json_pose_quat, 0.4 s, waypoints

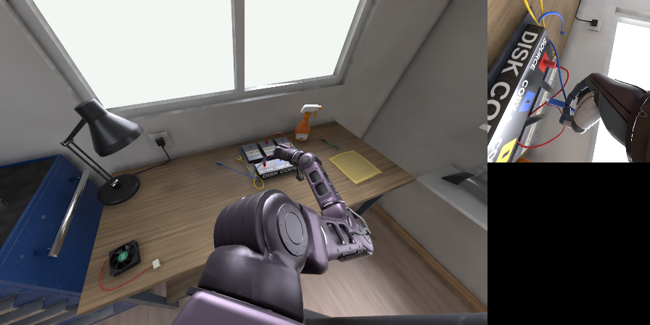R 47 -675 114, 6 -85 -52, 100 2 8, 0, tips 14 28 91, 17 41 91, 6 38 53, -8 35 47, -18 35 43. Base. Head -75 46. Camera 68 -81 634, 18 -67 -72, -97 -25 0
{"arm": {"position": [0.047, -0.675, 0.114], "rotation": [0.374, 0.625, 0.608, -0.317], "gripper": 0.000, "thumb": [0.014, 0.028, 0.091], "index": [0.017, 0.041, 0.091], "middle": [0.006, 0.038, 0.053], "ring": [-0.008, 0.035, 0.047], "little": [-0.018, 0.035, 0.043]}, "base": [0.000, 0.000, 0.000], "head": [-1.315, 0.801]}

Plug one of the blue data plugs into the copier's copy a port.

{"arm": {"position": [0.045, -0.692, 0.092], "rotation": [0.391, 0.597, 0.617, -0.332], "thumb": [0.016, 0.039, 0.085], "index": [0.018, 0.031, 0.085], "ring": [-0.008, 0.035, 0.048], "little": [-0.018, 0.034, 0.044]}}
